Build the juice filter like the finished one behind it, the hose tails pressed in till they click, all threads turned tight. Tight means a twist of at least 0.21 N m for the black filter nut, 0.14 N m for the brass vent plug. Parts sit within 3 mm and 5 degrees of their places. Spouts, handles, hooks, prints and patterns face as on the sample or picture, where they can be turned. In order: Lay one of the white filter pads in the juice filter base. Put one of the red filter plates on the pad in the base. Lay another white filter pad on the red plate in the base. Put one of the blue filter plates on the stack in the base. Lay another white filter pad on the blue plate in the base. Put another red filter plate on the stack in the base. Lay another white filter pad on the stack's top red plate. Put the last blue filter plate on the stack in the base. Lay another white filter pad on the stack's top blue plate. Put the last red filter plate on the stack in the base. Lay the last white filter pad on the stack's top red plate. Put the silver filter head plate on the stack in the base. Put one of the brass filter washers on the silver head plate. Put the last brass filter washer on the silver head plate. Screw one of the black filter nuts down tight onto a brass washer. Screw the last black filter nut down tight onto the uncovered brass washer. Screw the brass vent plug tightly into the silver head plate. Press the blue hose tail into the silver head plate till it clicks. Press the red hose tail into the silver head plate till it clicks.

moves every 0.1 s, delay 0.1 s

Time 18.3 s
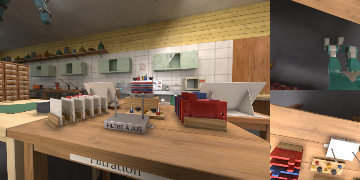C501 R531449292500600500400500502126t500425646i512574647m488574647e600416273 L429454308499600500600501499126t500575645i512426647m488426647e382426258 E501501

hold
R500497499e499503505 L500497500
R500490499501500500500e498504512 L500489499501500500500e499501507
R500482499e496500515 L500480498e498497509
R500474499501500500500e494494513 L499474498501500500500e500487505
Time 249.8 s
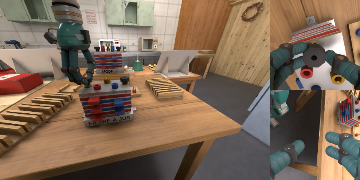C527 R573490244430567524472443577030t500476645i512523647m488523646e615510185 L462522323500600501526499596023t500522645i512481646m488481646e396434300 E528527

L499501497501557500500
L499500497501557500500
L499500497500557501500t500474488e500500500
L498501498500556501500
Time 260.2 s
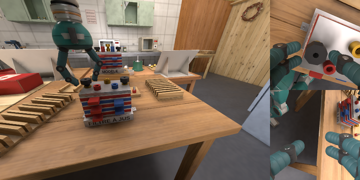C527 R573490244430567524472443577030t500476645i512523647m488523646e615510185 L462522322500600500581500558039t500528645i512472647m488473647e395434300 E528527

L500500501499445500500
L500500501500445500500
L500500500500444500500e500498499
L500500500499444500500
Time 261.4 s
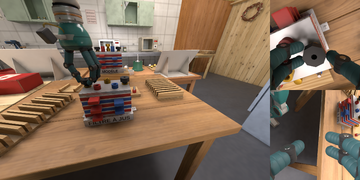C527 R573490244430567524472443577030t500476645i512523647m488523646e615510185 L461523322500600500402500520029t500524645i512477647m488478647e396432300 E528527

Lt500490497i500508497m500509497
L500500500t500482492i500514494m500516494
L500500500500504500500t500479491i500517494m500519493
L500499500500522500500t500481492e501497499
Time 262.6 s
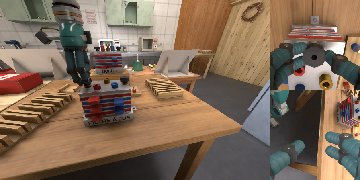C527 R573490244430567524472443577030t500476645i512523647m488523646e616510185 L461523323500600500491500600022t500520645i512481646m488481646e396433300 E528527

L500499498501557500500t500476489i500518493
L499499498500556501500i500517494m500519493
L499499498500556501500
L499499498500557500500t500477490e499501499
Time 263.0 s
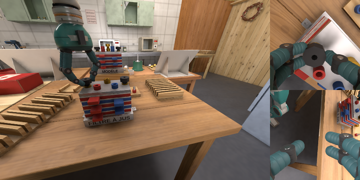C527 R573490244430567524472443577030t500476645i512523647m488523646e615510185 L462523322500600500568500573022t500521645i512481646m488481646e396434300 E528527

L498499498500557500500
L498500498501557500500
L498500498501557500500e498501498
L498499498500556500500t500478490i500515494m500517494
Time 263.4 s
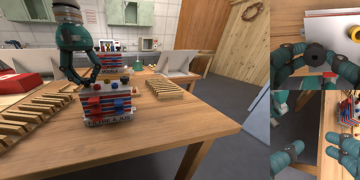C527 R573490244430567524472443577030t500476645i512523647m488523646e615510185 L462523322500600501600500498022t500521645i512481646m488481646e395435300 E528527

L498499499500557500500
L497499499500557500500e498501498
L497499499500557501500
L498500499500557501500
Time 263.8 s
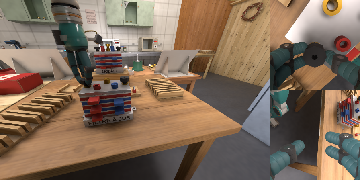C527 R573490244430567524472443577030t500476645i512523647m488523646e615510185 L461523322500600500566500425023t500521645i512481646m488481646e395435300 E528527

L497500500500556500500
L497499500500557500500e498500497
L498499500501557500500
L498500500501556501500
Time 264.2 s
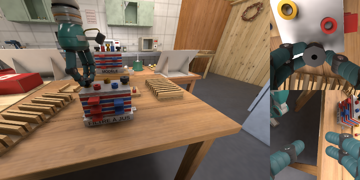C527 R573490244430567524472443577030t500476645i512523647m488523646e615510185 L461523322500600500489500401023t500521645i512481646m488481646e395436300 E528527

L498499501500555501500e500500500
L498499501500551501500
L499499501500543500500t500483493i500513496m500514495
L499499501500526500500t500494498i500505499m500505499
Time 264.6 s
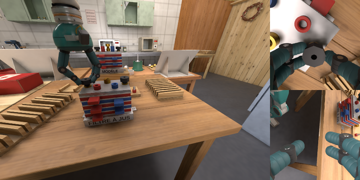C527 R573490244430567524472443577030t500476645i512523647m488523646e615510185 L461523322500600500421500438022t500520644i512481646m488480647e395436300 E528527

L499499501500507500500t500501500i500499500m500499500
L499499500500493500500t500502500i500498500m500498500
L499498500500483500500t500503500i500497500m500497500
L499498500500467500500t500504500i500496500m500497500e501497500
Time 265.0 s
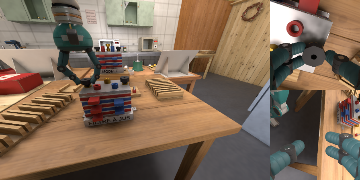C527 R573490244430567524472443577030t500476645i512523647m488523646e615510185 L461523322500600500411500454027t500522645i512478647m488478647e394436300 E528527

L499499500500452500500t500505500i500495499m500495499
L500499500500446500500
L500501499499445500500i500498500m500497500e500498501
L500499499499444500500
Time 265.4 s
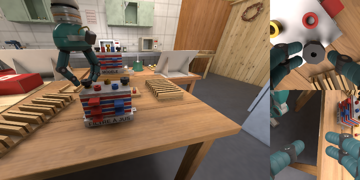C527 R573491244430567524472443577030t500476645i512523647m488523646e615510185 L461523322500600501454500411036t500527645i512473646m488474646e394437300 E528527

L500499499500444500500
L500500499500445500500t500501501e501498500
L501500500500445499500
L501500500500445499500
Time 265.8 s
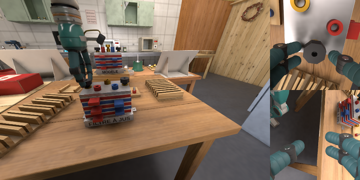C527 R573491244430567524472443577030t500476645i512523647m488523646e615511184 L461523322499600500534500406038t500528645i512473646m488472647e395436300 E528527

L500501499499445500500
Re501500500 L500500500499444500500e502497500
L501500500500444500500
L501500500500445500500
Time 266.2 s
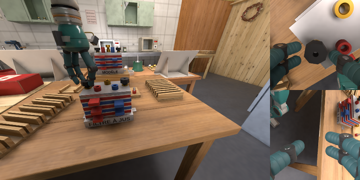C527 R573491244430567524472443577030t500476645i512523647m488523646e615511184 L461524322500600500592500460039t500529646i512473646m488472647e395436300 E528527

L501499500500444500500
Re501500500 L500500501499444500500e502497500
L500500500499445500500
L501500500500445500500
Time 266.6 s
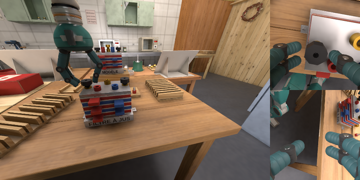C527 R573491244430567524472443577030t500476645i512523647m488523646e615510184 L461523322500600500592500540039t500529646i512473646m488472647e395435300 E528527

L501499501500444500500
Re501500500 L500500501500444500500e502497500
L500500501500444500500
L500500500499445500500
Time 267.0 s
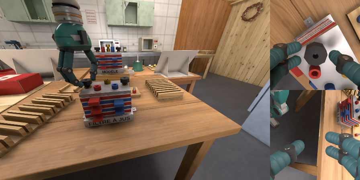C527 R573490244430567524472443577030t500476645i512523647m488523646e615510184 L461523322500600500533500594039t500529646i512473646m488472647e396434300 E528527

L500499500499445500500e501497498
L499500501500445500500
L500500501500444500500
L499500500500444500500
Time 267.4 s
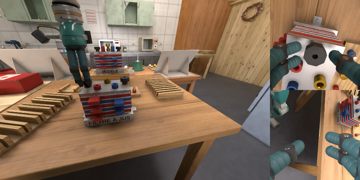C527 R573490244430567524472443577030t500476645i512523647m488523646e616510184 L462522322500600500464500593039t500529646i512473646m488472647e396433300 E528527

L499501500499446500500t500495500i500504500m500505500e501497499
L499502500499454500500t500494500i500505500
L500501500500463500500t500494500i500505500m500505500
L500501500500479500500t500494500i500505500m500505500
